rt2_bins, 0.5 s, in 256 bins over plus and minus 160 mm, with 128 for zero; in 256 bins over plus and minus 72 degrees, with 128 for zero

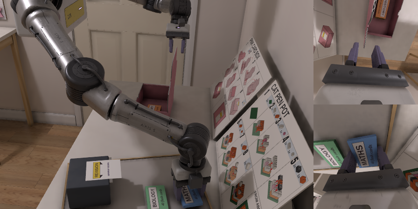R 579 -568 830, -1 0 -100, 95 32 0, 54. L 498 31 1017, 1 -44 -90, -100 4 -2, 36. Base. Camera 547 -1199 1473, -9 86 -51, 99 12 3

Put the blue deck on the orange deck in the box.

0 102 172 174 128 128 121 115 128 128 128 128 128 128 156 128 128 128
